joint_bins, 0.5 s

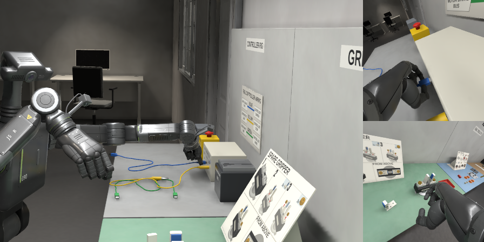R joints 90 71 -41 117 72 -104 73, 447 -357 1125, 20 23 -95, 84 -54 5, 14, tips 17 26 106, 17 68 108, 6 43 75, -10 40 66, -21 39 60. L joints 80 58 -64 51 34 -80 103, 566 692 901, 31 13 -94, 25 -97 -5, 4, tips 17 -33 106, 19 -59 109, 6 -45 63, -10 -43 56, -22 -42 51. Torso joints 224. Base. Camera 834 -1509 1484, -16 97 -17, 99 17 2

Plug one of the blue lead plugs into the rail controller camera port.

128 128 128 128 128 128 128 39 128 128 128 128 128 128 128 128 128 128 128 128 128 128 128 127 130 129 131 129 127 128 0 126 139 135 126 116 137 128 128 128 128 128 128 128 128 128 128 128 128 128
